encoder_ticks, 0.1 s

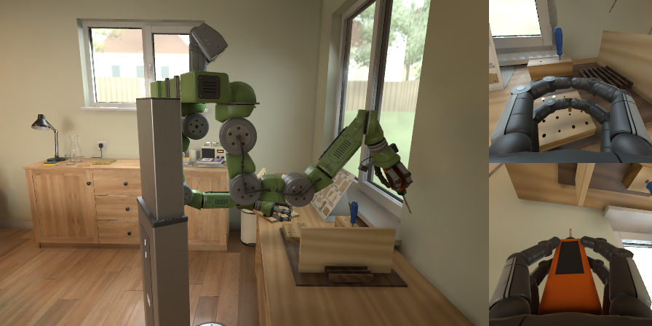R joints 25 9 65 68 56 -139 -40, 588 -420 1102, 53 -19 -83, 34 94 1, 29, tips 19 -22 145, 18 23 144, -18 26 146, -18 -25 146. L joints -6 -41 43 81 95 -45 11, 487 -3 862, 70 -70 -17, -71 -70 -3, 0, tips 18 7 130, 18 -6 130, -18 -8 131, -18 8 132. Torso joints 684. Base. Camera -334 -966 1362, 49 85 -20, 87 -50 1
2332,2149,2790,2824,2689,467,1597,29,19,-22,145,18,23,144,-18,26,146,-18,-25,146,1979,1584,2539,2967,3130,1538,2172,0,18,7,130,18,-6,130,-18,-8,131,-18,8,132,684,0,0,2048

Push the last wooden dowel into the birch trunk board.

2332,2150,2791,2823,2690,466,1599,14,18,12,127,20,-26,108,-16,-24,118,-16,25,115,1972,1604,2476,2972,3240,1547,2077,0,18,6,129,18,-3,129,-18,-4,129,-18,4,129,684,0,0,2048
